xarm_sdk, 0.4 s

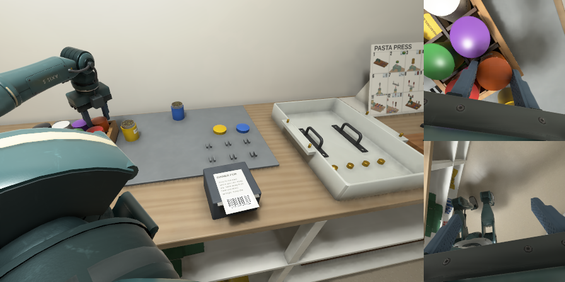R 391 -279 400, 0 0 -100, 0 -100 0, 110. L 215 738 90, -3 19 -98, 98 19 1, 51. Base. Head 45 39. Camera 90 60 453, 55 55 -63, 70 -71 0
right.set_servo_cartesian([391.2, -278.8, 400.3, -180.0, 0.0, 0.0])
right.set_gripper_position(850)
left.set_servo_cartesian([214.9, 737.7, 90.3, 179.6, -10.9, 101.0])
left.set_gripper_position(393)
base.move(0.0, 0.0, 0.0)
head.move(44.6, 38.9)

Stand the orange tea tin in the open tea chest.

right.set_servo_cartesian([391.1, -279.1, 399.9, -180.0, 0.0, 0.0])
left.set_servo_cartesian([214.8, 737.0, 85.9, 179.6, -10.9, 101.2])
left.set_gripper_position(309)
base.move(-0.1, 0.0, 0.0)
